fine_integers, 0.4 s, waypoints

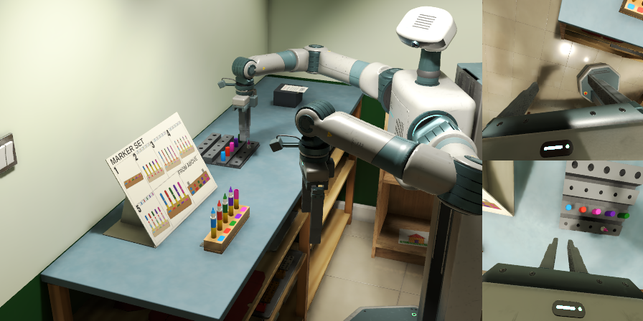R 559 -422 930, 0 1 -100, -40 -92 -1, 25. L 445 452 1083, 0 0 -100, 0 -100 0, 128. Base. Camera 655 1699 1836, -3 -90 -43, -100 4 0
55929,-42157,93026,-30693,6340,44,2488,44545,45213,108259,31397,3,-24,12800,0,0,0

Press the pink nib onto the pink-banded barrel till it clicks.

53713,-56817,87505,-30752,6375,41,2488,44526,45175,108229,31406,5,-14,12800,-1,0,0
